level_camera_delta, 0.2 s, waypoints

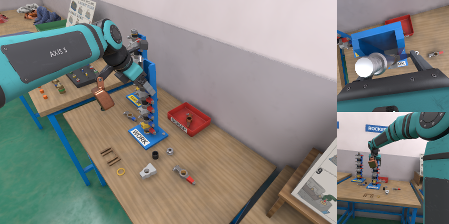R -90 373 578, 38 87 32, 65 0 -76, 93. Base. Camera 633, 0 65 76, 100 0 0

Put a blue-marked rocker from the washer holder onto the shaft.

R500500500500500500511 B500500500
